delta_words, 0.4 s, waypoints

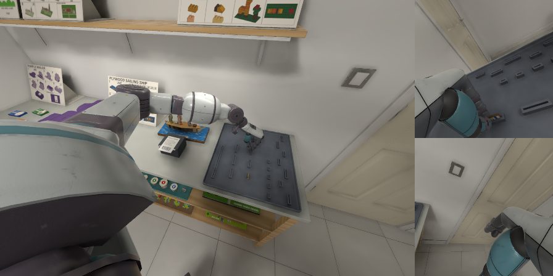R 557 144 94, 0 100 0, 74 0 68, 119, tips 21 -14 152, 30 130 154, 6 130 155. L 263 602 549, 9 100 -3, -99 9 8, 0, tips 21 -46 153, 25 -64 155, 8 -54 85. Base. Head 48 44. Camera 640, 0 69 72, 100 0 0

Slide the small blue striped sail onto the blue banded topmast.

R right 0 L left 2 up 24 away 2 open 1t500494498i501506498m501500496 B500500500
